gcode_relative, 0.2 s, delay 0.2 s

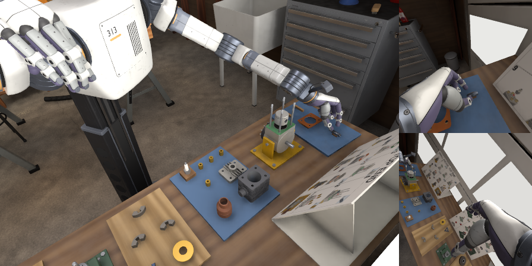R 292 -344 495, 0 0 -100, 100 0 0, 96, tips 15 -12 123, 21 106 124, 4 106 125, -13 107 122, -28 104 102. L 750 214 42, 41 -28 -87, -56 -83 0, 8, tips 15 -31 124, 15 -64 125, 6 -43 74, -10 -40 66, -22 -39 59. Base. Camera 659 -577 668, -37 65 -67, 91 41 -10

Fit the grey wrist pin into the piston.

T2 G91 G1 X-1.1 Y0.1 Z-1.2 A0.0 B0.0 C0.0 S5.4
T2 M100 (thumb) -0.7 2.8 0.7
T2 M100 (index) -0.7 -1.8 1.0
T2 M100 (middle) 0.0 0.0 4.0
T2 M100 (ring) 0.0 -0.3 1.6
T2 M100 (little) 0.2 0.0 1.6
